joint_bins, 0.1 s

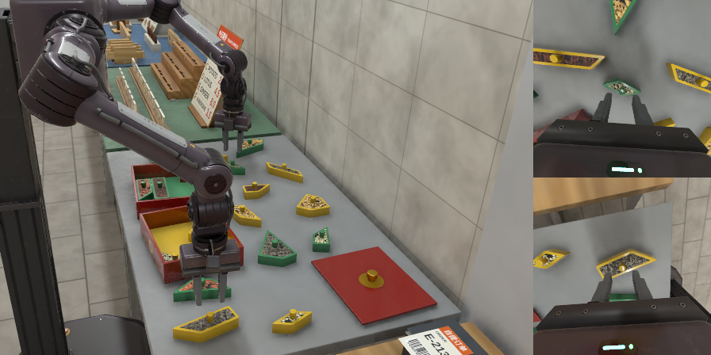R joints 70 101 -106 103 -54 -3 5, 270 -526 87, 0 1 -100, -100 8 0, 36. L joints 90 29 -122 80 -58 5 16, 526 191 89, 0 0 -100, 81 -58 0, 36. Torso joints 830. Base. Camera 62 -1381 795, 31 84 -44, 94 -33 4

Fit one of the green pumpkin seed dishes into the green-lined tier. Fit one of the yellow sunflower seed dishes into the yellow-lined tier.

126 125 125 127 134 125 129 83 124 127 128 124 131 129 126 83 128 128 128 128
